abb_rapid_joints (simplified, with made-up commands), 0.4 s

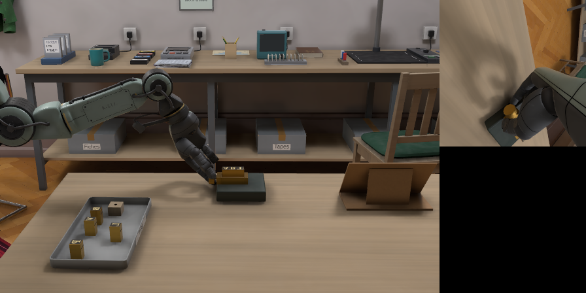R joints -13 30 79 -1 -79 -102, 763 104 43, 62 -48 -62, -1 78 -62, 19, tips 19 30 148, 20 83 150, 8 52 89, -13 48 79. Torso joints 613. Base. Camera 825 -1101 550, -3 94 -33, 100 3 -1
MoveAbsJ [-12.8,29.8,78.5,-1.5,-78.6,-101.5], v10, fine, tool0;
g_MoveTo 18.7;
Set_thumb [19.1,29.8,148.4];
Set_index [19.9,82.9,150.2];
Set_middle [7.9,52.4,88.9];
Set_ring [-13.3,48.3,79.4];
Set_torso [612.8];
Set_base [0.0,0.0,0.0];

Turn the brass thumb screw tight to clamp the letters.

MoveAbsJ [-17.1,31.3,74.4,-13.5,-78.9,-100.2], v150, fine, tool0;
g_MoveTo 18.9;
Set_thumb [19.0,29.9,148.4];
Set_index [19.6,82.6,150.2];
Set_middle [7.9,52.8,88.5];
Set_ring [-13.4,48.9,78.9];
Set_base [0.2,0.0,0.0];
